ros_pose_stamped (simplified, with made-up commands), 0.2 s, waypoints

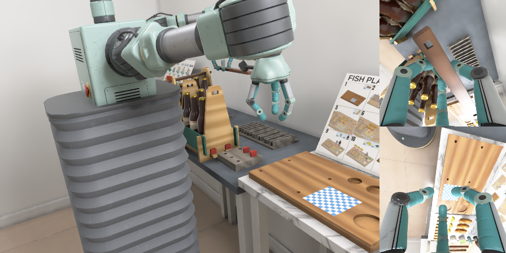R 327 -361 295, 8 4 -100, 94 -35 6, 38, tips 0 -27 147, 23 13 146, -23 14 147. L 596 301 320, 0 0 -100, 100 0 0, 37, tips 0 26 151, 23 -14 147, -22 -15 147. Base. Camera -182 -967 538, 39 87 -31, 89 -44 -11
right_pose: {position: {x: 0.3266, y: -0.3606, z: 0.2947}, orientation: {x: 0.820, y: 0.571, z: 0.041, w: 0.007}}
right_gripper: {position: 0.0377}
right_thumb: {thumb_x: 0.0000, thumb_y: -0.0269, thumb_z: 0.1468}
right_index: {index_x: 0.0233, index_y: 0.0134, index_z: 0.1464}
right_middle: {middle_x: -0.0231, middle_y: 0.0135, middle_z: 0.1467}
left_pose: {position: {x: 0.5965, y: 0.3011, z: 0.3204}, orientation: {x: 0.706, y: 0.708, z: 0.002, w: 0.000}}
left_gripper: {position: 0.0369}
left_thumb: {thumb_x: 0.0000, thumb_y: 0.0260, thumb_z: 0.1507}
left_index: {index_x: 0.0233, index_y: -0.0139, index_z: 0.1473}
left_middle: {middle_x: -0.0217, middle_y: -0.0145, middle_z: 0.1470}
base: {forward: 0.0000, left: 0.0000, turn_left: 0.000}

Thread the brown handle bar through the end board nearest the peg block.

right_pose: {position: {x: 0.3276, y: -0.3593, z: 0.2948}, orientation: {x: 0.820, y: 0.571, z: 0.039, w: 0.009}}
right_gripper: {position: 0.0386}
right_thumb: {thumb_x: 0.0000, thumb_y: -0.0268, thumb_z: 0.1468}
right_index: {index_x: 0.0235, index_y: 0.0139, index_z: 0.1464}
right_middle: {middle_x: -0.0232, middle_y: 0.0135, middle_z: 0.1467}
left_pose: {position: {x: 0.5975, y: 0.3025, z: 0.3196}, orientation: {x: 0.706, y: 0.708, z: 0.001, w: 0.002}}
left_gripper: {position: 0.0225}
left_thumb: {thumb_x: 0.0000, thumb_y: 0.0097, thumb_z: 0.1450}
left_index: {index_x: 0.0172, index_y: -0.0015, index_z: 0.1434}
left_middle: {middle_x: -0.0167, middle_y: -0.0030, middle_z: 0.1434}
base: {forward: -0.0157, left: -0.0335, turn_left: 0.000}
